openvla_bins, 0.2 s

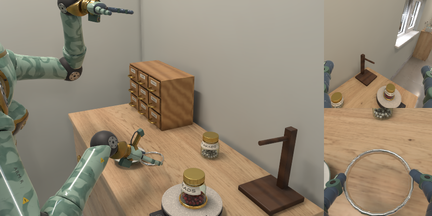R -31 141 868, 63 31 71, 66 27 -70, 62, tips 0 -37 96, 0 36 97. L -110 -249 807, 88 28 -39, -46 28 -84, 83, tips 0 50 96, 0 -49 97. Camera 520, 0 -93 -36

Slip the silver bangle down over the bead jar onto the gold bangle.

143 117 103 128 151 137 145 128 128 128 128 128 128 128 128 128 128 128 128 255 128 128 128 128 128 128
